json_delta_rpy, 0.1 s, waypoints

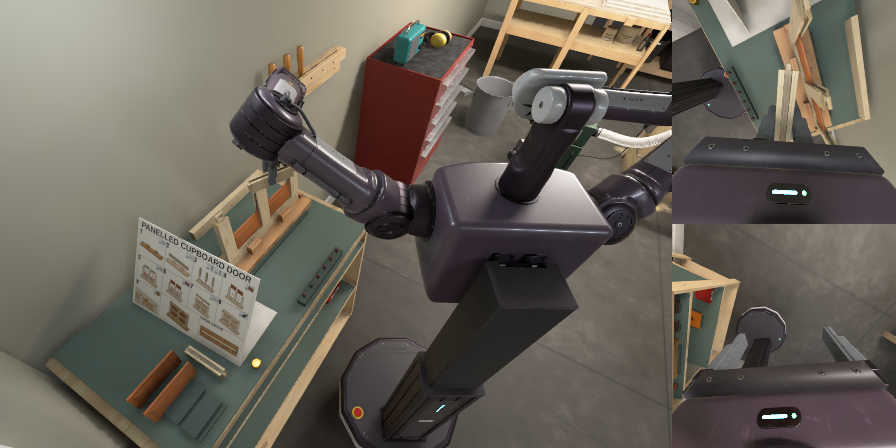R 431 -276 330, 0 0 -100, 0 -100 0, 110. L 333 515 368, -7 9 -99, 83 56 -1, 21. Base. Camera -410 361 1050, 64 -4 -76, 0 -100 5

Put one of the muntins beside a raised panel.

{"right": {"position": {"x": -0.5, "y": 0.4, "z": -0.2}, "rotation": {"roll": 0.1, "pitch": 0.0, "yaw": 0.0}}, "left": {"position": {"x": 100.0, "y": 9.7, "z": -20.0}, "rotation": {"roll": 0.9, "pitch": -0.1, "yaw": 16.7}, "grip": 0.00}, "base": {"forward": -0.2, "left": 0.3, "turn_left": -0.1}}
